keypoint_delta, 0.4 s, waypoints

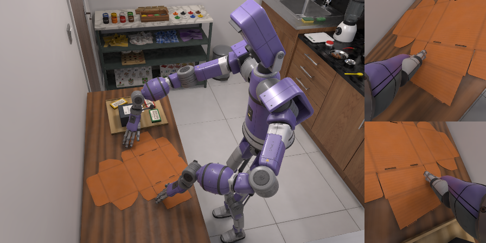R -223 1163 1163, 11 97 24, -41 26 -87, 28, tips 56 104 74, 26 141 101, 4 153 102, -18 145 98. L 14 1163 745, 26 97 -3, 96 -26 -8, 29, tips 56 -104 74, 26 -141 100, 5 -153 102, -17 -145 97. Base. Camera 2030, 2 67 74, 100 -2 0

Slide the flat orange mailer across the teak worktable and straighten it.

R498510501502499502498501494t500500500i500503496m500499500 L500510500504499500496501500t500501501i500498497m500500500r500500500 B500500500
